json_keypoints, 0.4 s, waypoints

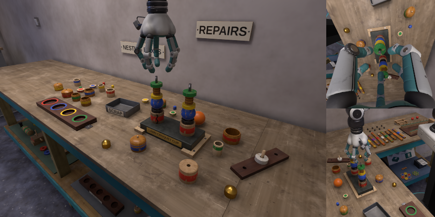R 591 59 249, 0 -1 -100, 66 -75 1, 66, tips 0 -41 146, 39 -12 147, 24 33 147, -24 33 147, -39 -13 147. Base. Camera 232 -396 387, 57 69 -45, 77 -64 -1
{"arm": {"points": [590.8, 60.4, 368.7, 563.2, 91.9, 248.4, 619.4, 27.1, 249.1], "thumb": [0.0, -41.3, 146.4], "index": [38.7, -12.3, 146.7], "middle": [23.8, 32.6, 146.5], "ring": [-23.7, 33.4, 146.6], "little": [-38.8, -12.9, 146.9]}, "base": [0.0, 0.0, 0.000]}

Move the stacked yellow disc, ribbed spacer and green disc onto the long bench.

{"arm": {"points": [587.3, 70.6, 359.5, 561.9, 104.7, 239.3, 614.0, 36.1, 239.7], "thumb": [0.0, -41.5, 146.4], "index": [39.4, -12.2, 146.9], "middle": [23.9, 32.7, 146.4], "ring": [-23.9, 33.5, 146.6], "little": [-38.9, -13.0, 146.8]}, "base": [-0.1, 0.0, 0.000]}
